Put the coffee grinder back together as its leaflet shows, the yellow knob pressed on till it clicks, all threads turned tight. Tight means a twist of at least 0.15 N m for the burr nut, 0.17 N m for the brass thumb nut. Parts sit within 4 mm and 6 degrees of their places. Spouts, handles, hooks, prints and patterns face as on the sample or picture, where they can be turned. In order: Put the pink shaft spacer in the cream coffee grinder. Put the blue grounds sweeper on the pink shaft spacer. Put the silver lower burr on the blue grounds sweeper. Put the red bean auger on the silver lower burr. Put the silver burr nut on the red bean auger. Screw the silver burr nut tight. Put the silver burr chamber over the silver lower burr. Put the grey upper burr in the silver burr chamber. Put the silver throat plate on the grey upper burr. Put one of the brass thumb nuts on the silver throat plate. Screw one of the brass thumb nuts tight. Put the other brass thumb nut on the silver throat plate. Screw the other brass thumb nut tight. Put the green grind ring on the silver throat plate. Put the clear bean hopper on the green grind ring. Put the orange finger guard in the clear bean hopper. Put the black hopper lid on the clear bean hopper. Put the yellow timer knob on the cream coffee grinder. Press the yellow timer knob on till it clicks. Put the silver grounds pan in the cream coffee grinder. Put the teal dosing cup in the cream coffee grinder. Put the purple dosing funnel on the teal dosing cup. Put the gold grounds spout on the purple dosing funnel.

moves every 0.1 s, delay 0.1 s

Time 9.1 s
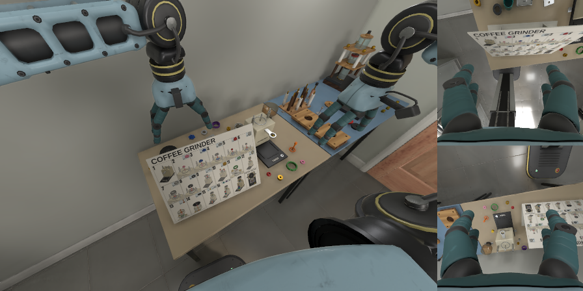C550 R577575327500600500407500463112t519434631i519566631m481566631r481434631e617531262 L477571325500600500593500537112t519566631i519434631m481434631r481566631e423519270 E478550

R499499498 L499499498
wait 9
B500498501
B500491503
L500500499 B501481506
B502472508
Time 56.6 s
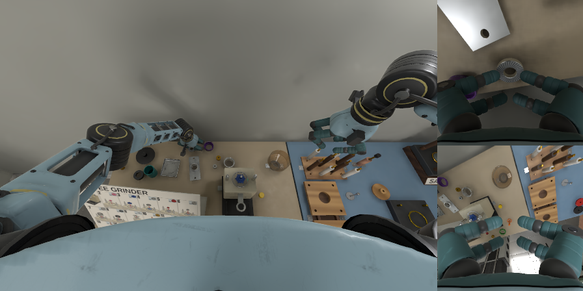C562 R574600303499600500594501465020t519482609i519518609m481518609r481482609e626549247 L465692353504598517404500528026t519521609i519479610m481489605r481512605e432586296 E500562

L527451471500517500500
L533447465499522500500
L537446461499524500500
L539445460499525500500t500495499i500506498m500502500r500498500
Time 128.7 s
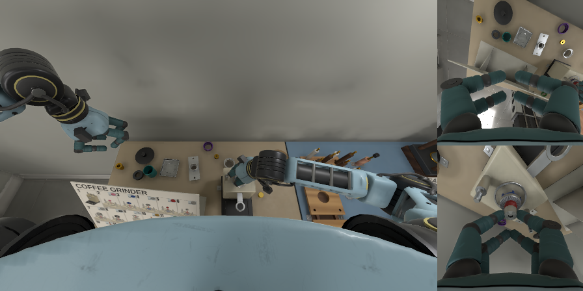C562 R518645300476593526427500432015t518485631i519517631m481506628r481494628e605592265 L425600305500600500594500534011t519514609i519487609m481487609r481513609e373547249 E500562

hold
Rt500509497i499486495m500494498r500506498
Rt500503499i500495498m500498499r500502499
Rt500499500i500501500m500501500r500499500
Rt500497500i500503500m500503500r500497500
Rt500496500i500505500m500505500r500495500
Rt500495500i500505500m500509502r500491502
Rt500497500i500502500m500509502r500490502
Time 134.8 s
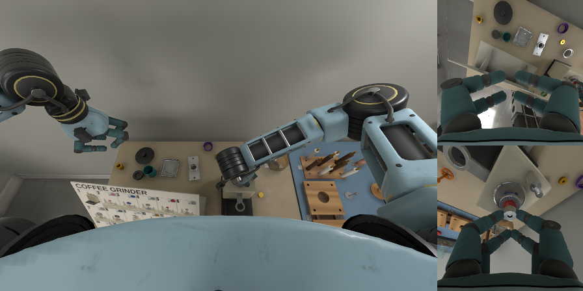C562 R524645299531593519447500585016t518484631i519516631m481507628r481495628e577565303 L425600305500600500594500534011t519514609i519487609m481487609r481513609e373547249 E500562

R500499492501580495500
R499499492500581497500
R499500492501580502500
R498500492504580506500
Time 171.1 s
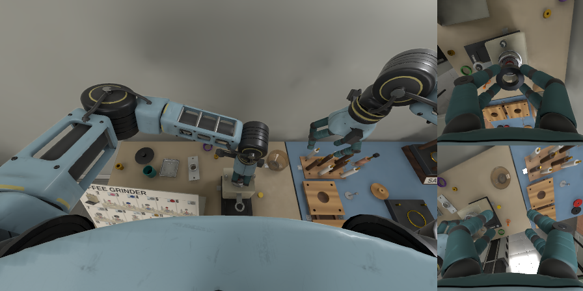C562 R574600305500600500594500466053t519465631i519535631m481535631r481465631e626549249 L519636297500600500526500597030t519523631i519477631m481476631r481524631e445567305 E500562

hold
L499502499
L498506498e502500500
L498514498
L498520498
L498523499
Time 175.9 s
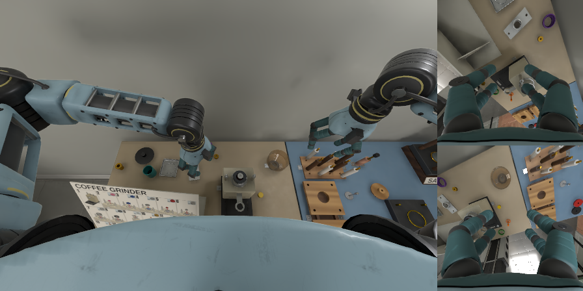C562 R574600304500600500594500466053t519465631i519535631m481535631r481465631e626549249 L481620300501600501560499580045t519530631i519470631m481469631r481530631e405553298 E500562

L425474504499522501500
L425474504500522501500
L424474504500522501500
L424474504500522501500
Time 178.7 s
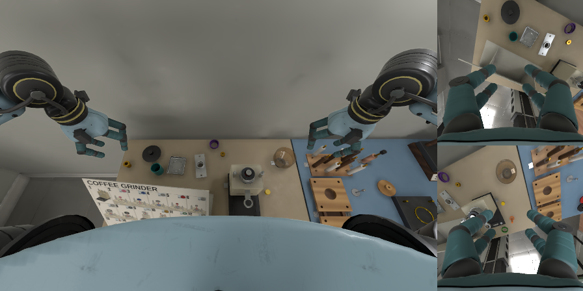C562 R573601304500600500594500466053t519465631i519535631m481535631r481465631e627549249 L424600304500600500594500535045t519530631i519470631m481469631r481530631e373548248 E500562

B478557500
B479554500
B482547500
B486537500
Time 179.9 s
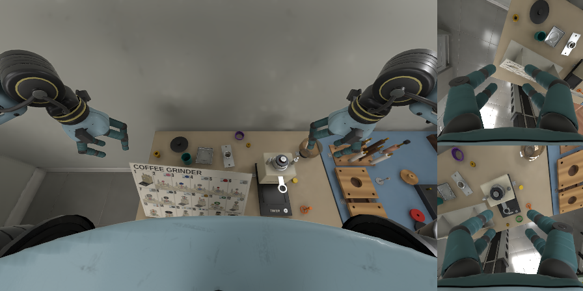C562 R574600305500600500594500466053t519465631i519535631m481535631r481465631e626550249 L425600304500600500594500535045t519530631i519470631m481469631r481530631e372548249 E500562

hold
hold
hold
R497503501t500505500i500495500m500495500r500505500
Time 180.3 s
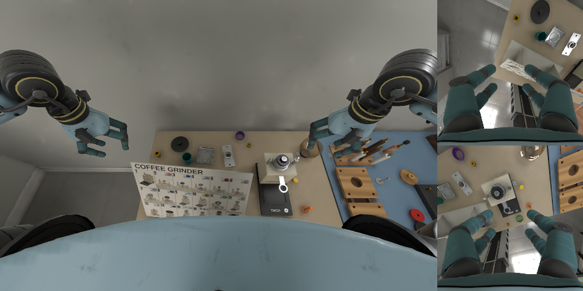C562 R574600305500600500594500466053t519465631i519535631m481535631r481465631e627550249 L425600304500600500594500535045t519530631i519470631m481469631r481530631e372548249 E500562

R490508503500501500500
R480517509500503500500t500505500i500495500m500495500r500505500
R471526515500504500500t500501500i500498500m500498500r500502500
R462535521500505501500t500505499i500493499m500493499r500507499
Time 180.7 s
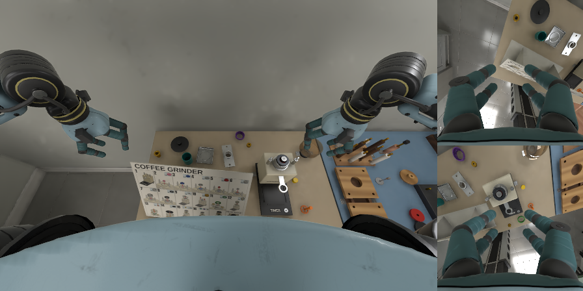C562 R571603307500600500594500465044t519470631i519530631m481530631r481470631e626551252 L425600304500600500594500535045t519530631i519470631m481469631r481530631e372548249 E500562

R455542525501506501500t500503500i500497500m500497500r500503500
R450546526501507500500t500505499i500492498m500492498r500508498
R447547527501508500500t499500500i500501500m500499500r500499500
R446548527501507500500t500499500i500501500m500501500
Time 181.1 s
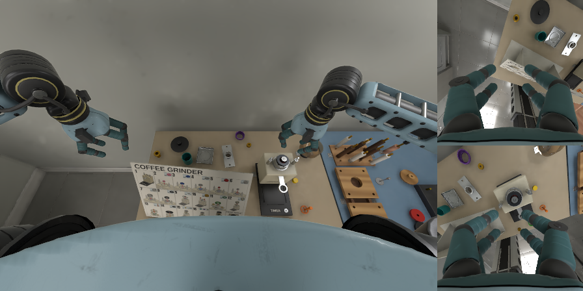C562 R558616314500600499591499459034t519475631i519524631m481525631r481476630e620561267 L425600304500600500594500535045t519530631i519470631m481469631r481530631e372548249 E500562

R446549527501507501500r500497501
R448551526501507501500
R451553525501507500500
R454556524502506500500
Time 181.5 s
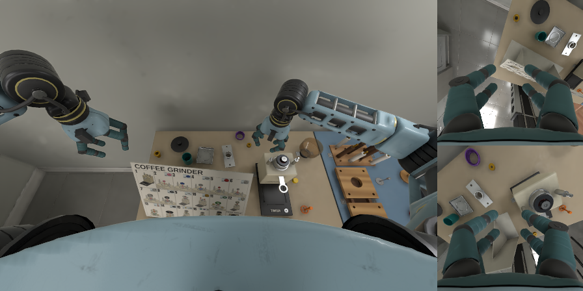C562 R542631323500600498588499452037t519473631i519526631m481526631r481473631e608572281 L425600304500600500594500535045t519530631i519470631m481469631r481530631e373548249 E500562

R458559522502506500500
R460562520502506501500
R462563520502505501500
R463564519502505501500
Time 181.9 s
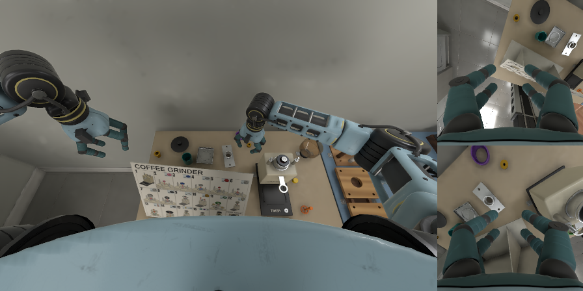C562 R529650330500600499584499446037t519473631i519526631m481527631r481473631e594581288 L425600304500600500594500535045t519530631i519470631m481469631r481530631e373548249 E500562

R464564519501505500500
R467560518501505500500
R471554515501504500500
R477541512502503501500
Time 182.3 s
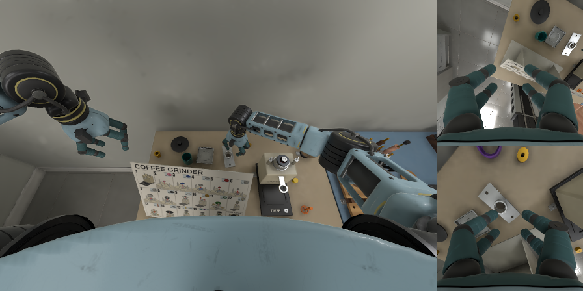C562 R518669336500600498581499442037t519473631i519526631m481527631r481473631e577589291 L425600304500600500594500535045t519530631i519470631m481469631r481530631e373548248 E500562

R484529508
R492517505
R497508502
R500503501501501500500
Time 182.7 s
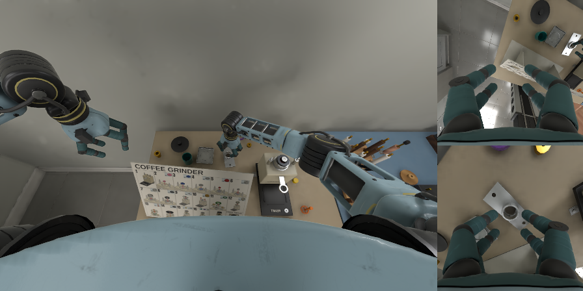C562 R513678339500600499580500440037t519473631i519526631m481527631r481473631e565592291 L425600304500600500594500535045t519530631i519470631m481469631r481530631e373548248 E500562

hold
hold
R501499499
hold
hold
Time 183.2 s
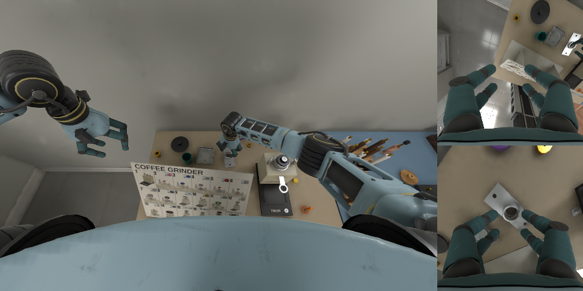C562 R512679339500600500580500440037t519473631i519526631m481527631r481473631e564593291 L425600304500600500594500535045t519530631i519470631m481469631r481530631e373548248 E500562

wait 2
R501503499
R501507498
R501515497
R501521496
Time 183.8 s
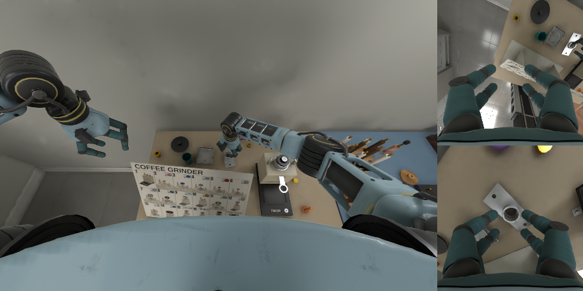C562 R513680339500600500580500439037t519473631i519526631m481527631r481473631e563593291 L425600304500600500594500535045t519530631i519470631m481469631r481530631e373548249 E500562

R501523496
R501522497
R501519498
R501516499
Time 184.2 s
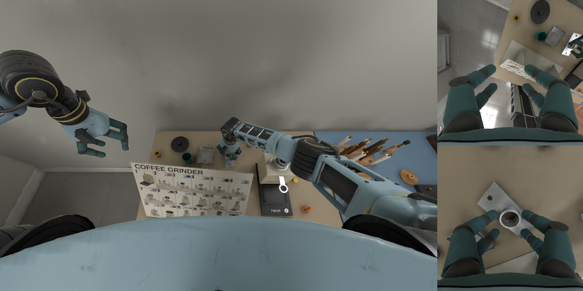C562 R513687339500600500580500440037t519473631i519526631m481527631r481473631e559594290 L425600304500600500594500535045t519530631i519470631m481469631r481530631e373548249 E500562

R501511499
R501507499
R501503499
hold
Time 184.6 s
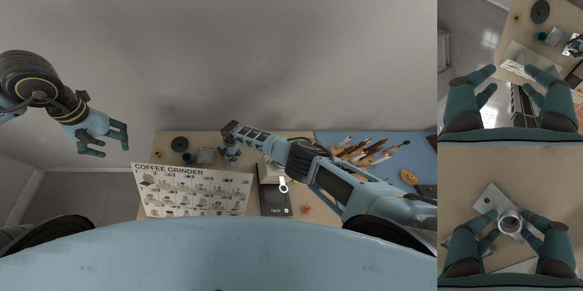C562 R513691339500600500580500439037t519473631i519526631m481527631r481473631e556595289 L425600304500600500594500535045t519530631i519470631m481469631r481530631e373548249 E500562

hold
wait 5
Rt500511500i500489500m500489500r500512500
hold
Rt500511500i500489500m500489500r500512499
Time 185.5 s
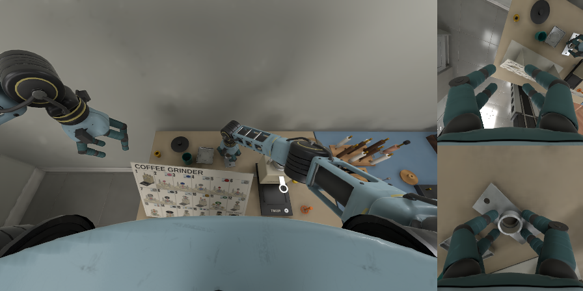C562 R513691339500600500580500439032t519476631i519524631m481525631r481475631e555595289 L425600304500600500594500535045t519530631i519470631m481469631r481530631e373548249 E500562

Rt500504498i500492497m500494498r500507497
Rt500510495i500482492m500485493r500515493
Rt500513493i500477489m500480490r500520490
R501498499t499513495m500482492r500518492
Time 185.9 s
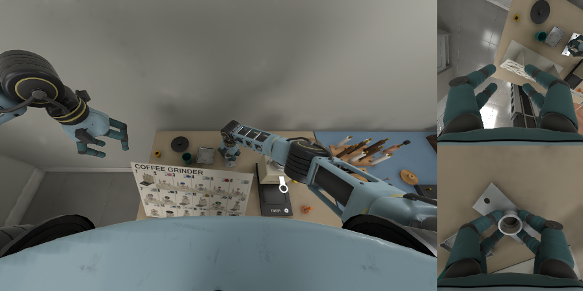C562 R513691339500600500580500439022t519481631i519519631m481517631r481483631e555595289 L425600304500600500594500535045t519530631i519470631m481469631r481530631e373548249 E500562

R501496499i500479491m500484493
R502490499500499500500
R502482499r500516493
R504471497500497500500
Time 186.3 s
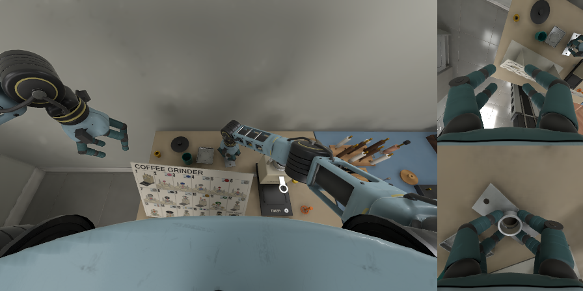C562 R513690339500600500580500440021t519481630i519519631m481516630r481484630e558595289 L425600304500600500594500535045t519530631i519470631m481469631r481530631e373548248 E500562

R508458495500494500500
R513446491500490500500t500515494i500476489m500482492r500519491
R519436488500486500500t500517493i500473487m500479490r500522489
R524431485500483500500t499519492i500470484m500476488r500525487
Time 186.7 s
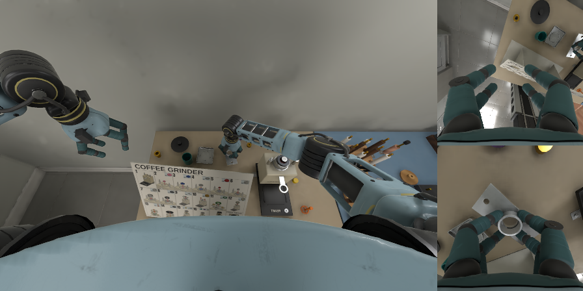C562 R514679338500600500583500444021t519481630i519519631m481516630r481484630e567593291 L425600304500600500594500535045t519530631i519470631m481469631r481530631e373548248 E500562

R527427483500480500500
R528426482499479500500t499518492r500524488
R529426482499478500500
R532430480499476500500
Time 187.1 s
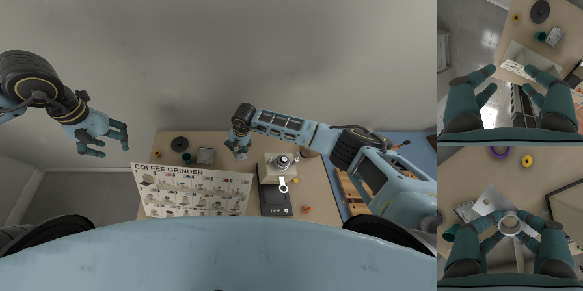C562 R521658333500600501592501460020t519482630i519518630m481515630r481485630e584585291 L425600304500600500594500535045t519530631i519470631m481469631r481530631e373548248 E500562

R536435478499472499500
R543446473499467499500
R551459468499460499500
R558474464499455499500
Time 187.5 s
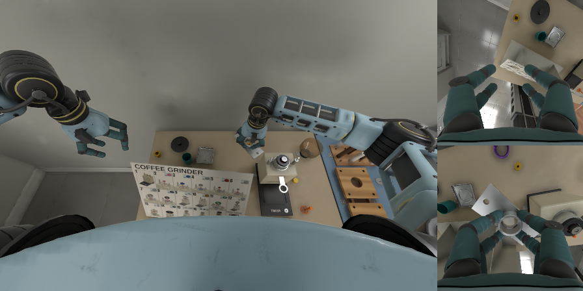C562 R532638327500600501599501487020t519482629i519518630m481515630r481485630e598575288 L425600304500600500594500535045t519530631i519470631m481469631r481530631e373548248 E500562

R564486461499450500500
R564493460499449500500
R561497462499452499500
R551499467499459499500
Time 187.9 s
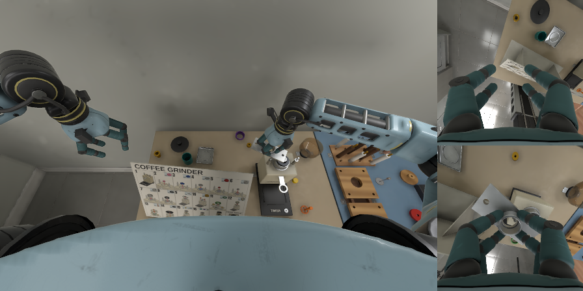C562 R549631316499600501593500536020t519482629i519518630m481515630r481485630e614567275 L425600304500600500594500535045t519530631i519470631m481469631r481530631e373548248 E500562

R539500475499469499500
R525500484499480499500
R514500491
R506499496500495500500
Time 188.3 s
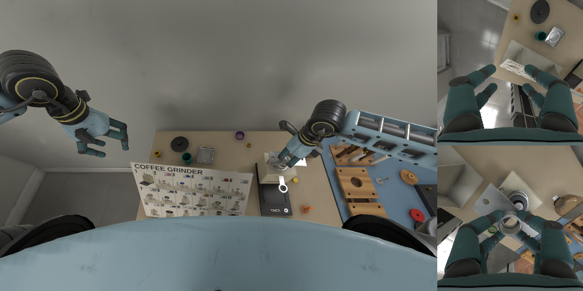C562 R563631308500600500574500568020t519482629i519518630m481515630r481485630e622560262 L425600304500600500594500535045t519530631i519470631m481469631r481530631e372548249 E500562

hold
hold
hold
hold
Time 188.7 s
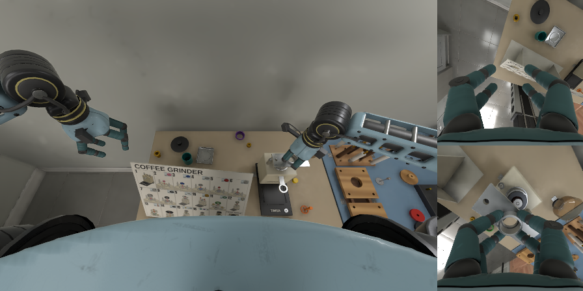C562 R565631307500600500571500571020t519482629i519518630m481515630r481485630e623560260 L425600304500600500594500535045t519530631i519470631m481469631r481530631e372548249 E500562

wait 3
R499500499
hold
hold
Rt499517493i501470483m501476488r501523489
hold
hold
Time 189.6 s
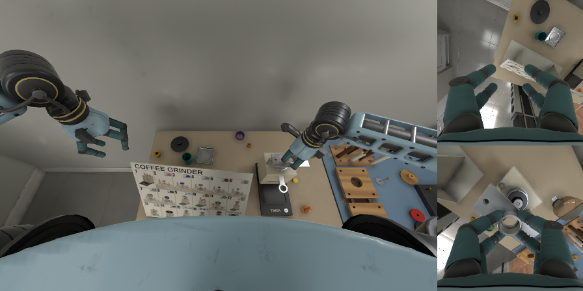C562 R564631307500600500571500571020t519482629i519518630m481515630r481485630e623560260 L425600304500600500594500535045t519530631i519470631m481469631r481530631e372548249 E500562

R500501501
R500503504
R500507510501501499500
R500510514
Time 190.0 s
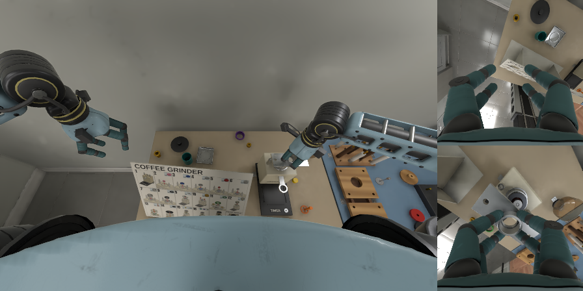C562 R564632308500600500571500571020t519482630i519518630m481515630r481484630e623560261 L425600304500600500594500535045t519530631i519470631m481469631r481530631e372548249 E500562

R500510515502502499500
R500510513
R500510508
R500510503
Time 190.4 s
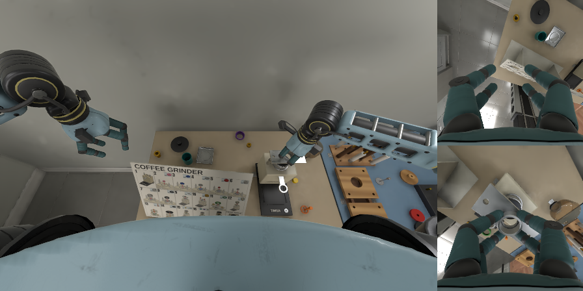C562 R564636313501600502572498569020t519482630i519518630m481515630r481484630e621562264 L425600304500600500594500535045t519530631i519470631m481469631r481530631e372548249 E500562

R500511500
R500510499
R500508499
R500505499
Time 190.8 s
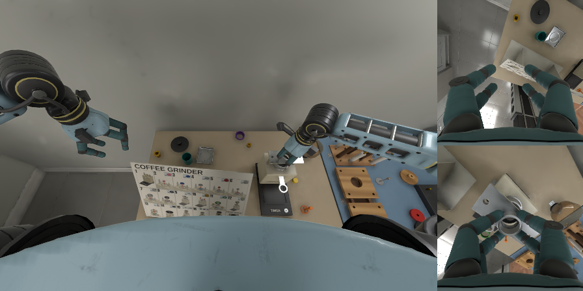C562 R564639313501600502572498569020t519482630i519518630m481515630r481484630e620564265 L425600304500600500594500535045t519530631i519470631m481469631r481530631e372548249 E500562

R500503499
hold
hold
hold
